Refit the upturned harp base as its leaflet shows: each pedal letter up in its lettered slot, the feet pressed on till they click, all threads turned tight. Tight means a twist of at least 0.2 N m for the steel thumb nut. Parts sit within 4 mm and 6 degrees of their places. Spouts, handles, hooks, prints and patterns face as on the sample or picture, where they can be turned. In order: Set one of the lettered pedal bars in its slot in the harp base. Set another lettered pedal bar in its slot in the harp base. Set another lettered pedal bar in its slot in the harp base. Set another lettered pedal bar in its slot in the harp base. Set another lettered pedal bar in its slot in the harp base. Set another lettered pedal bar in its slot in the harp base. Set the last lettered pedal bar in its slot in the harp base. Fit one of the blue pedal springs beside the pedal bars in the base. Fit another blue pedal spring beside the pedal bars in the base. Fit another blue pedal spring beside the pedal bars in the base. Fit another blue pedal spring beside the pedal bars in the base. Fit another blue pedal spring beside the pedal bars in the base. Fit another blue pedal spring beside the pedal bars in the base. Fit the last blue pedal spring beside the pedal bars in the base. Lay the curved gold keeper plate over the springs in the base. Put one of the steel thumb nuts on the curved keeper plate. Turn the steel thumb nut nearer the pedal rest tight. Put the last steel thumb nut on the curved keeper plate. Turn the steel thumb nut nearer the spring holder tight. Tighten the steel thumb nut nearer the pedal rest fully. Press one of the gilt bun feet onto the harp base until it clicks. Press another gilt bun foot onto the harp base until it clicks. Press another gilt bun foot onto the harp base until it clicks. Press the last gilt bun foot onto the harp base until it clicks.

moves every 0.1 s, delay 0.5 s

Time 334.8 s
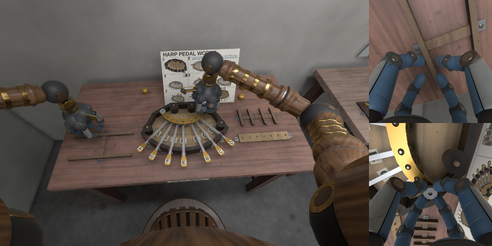C558 R528676383499600500567501574023t500479678i521499679m500521678r479500678e616621329 L387684355501600500548500412038t500529679i529500679m499471678r472500679e336560280 E496558

R501498498500522499500
hold
R501498499501501500500
hold
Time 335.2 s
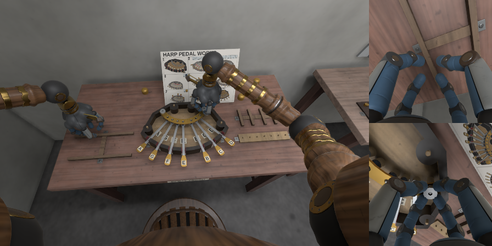C558 R528676383499600500600501505023t500479678i521499679m500521678r479500678e610632324 L387685355501600500548500412038t500529679i529500679m499471678r472500679e336560280 E496558

Rt500509496i487499493m500488494r512500494
Rt500504498i494500497m500494497r506500497
Rt500500499i500500501m500501500r500501500
Rt500499500i501500500r499500500
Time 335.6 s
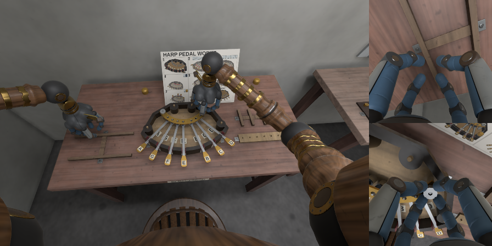C558 R528676383500600499595500469023t500479679i521499679m500521678r479500678e606637321 L387685355501600500548500412038t500529679i529500679m499471678r472500679e337561280 E496558

Rt500499500i502500500m500502500r499500500
Rt500498500i502500499m500502500r498500500
Rt500498499i502500499r498500499
hold
Rt500499500i502500500m500502500r498500500
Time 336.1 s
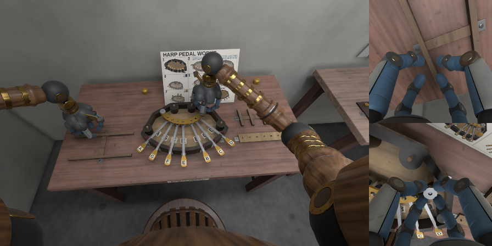C558 R528676383500600500595500470025t500478679i522499679m500522678r478500679e606637321 L387685355501600500548500412038t500529679i529500679m499471678r472500679e336561280 E496558

R501500499500493500500e503494505
R501500499500483500500
R501499499500470500500t500499500e510484509
R501499499500458501500
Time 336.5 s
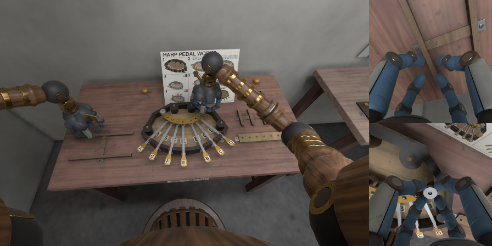C558 R528676383500600500595500470030t500475678i524499679m500524679r476500678e606637321 L387685355501600500548500412038t500529679i529500679m499471678r472500679e336561280 E496558

R501499499500452500500e514476512
R501499499500450500500i501501500
R501499499500449500500e512475513
R501500499500449501500
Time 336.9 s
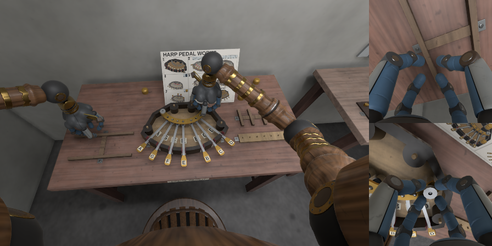C558 R528676383500600500599500487032t500474679i526499679m500526679r474500678e608635323 L387685355501600500548500412038t500529679i529500679m499471678r472500679e336561280 E496558

R502499499499450501500e510475511
R502499499499450500500
R501499499500456500500
R500499499500467501500e503485507
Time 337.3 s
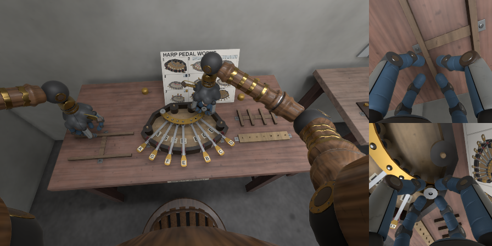C558 R527676383500600501582499557033t500473679i526500679m500526679r474500678e613626327 L387685355501600500548500412038t500529679i529500679m499471678r472500679e336561280 E496558

R501499500500480501500
R501499499500492500500
hold
R501499499
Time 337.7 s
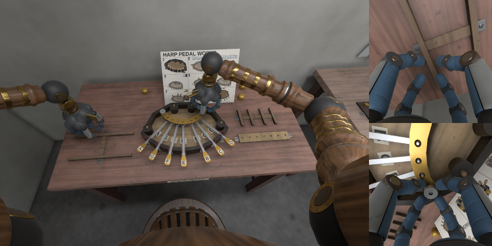C558 R528676383500600500520500598033t500473679i527500679m500526679r474500678e618615332 L387685355501600500548500412038t500529679i529500679m499471678r472500679e336560280 E496558

Rt500504500i495500500m500495500r504500500
hold
Rt500504500i495500500r505500500
Rt500504500i495500500m500495500r505500500
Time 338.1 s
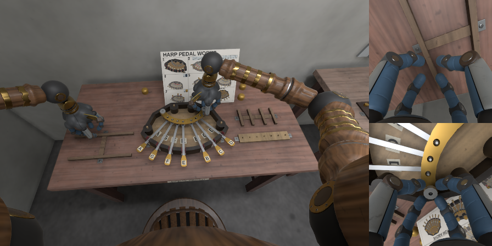C558 R527676383500600500495500600033t500473679i527500679m500526679r474500678e619610334 L387685355501600500548500412038t500529679i529500679m499471678r472500679e336561280 E496558

Rt500504500i498500500m500500499r505500500
Rt500501500i497500499m500497499r502500499
Rt500504498i492500496m500492496r507500496
Rt500507495i487500492m500486493r512500492
